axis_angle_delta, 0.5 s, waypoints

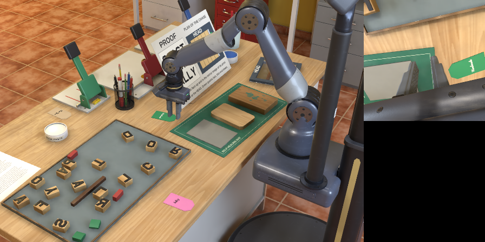R 510 136 91, 0 0 -100, 100 8 0, 24. Base. Camera -412 1471 1189, 45 -68 -57, -83 -55 0

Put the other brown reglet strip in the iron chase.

position: 2.2 14.1 -0.9; rotation: 0.19 -0.07 -0.98 2.3
base: 0.0 0.0 0.0
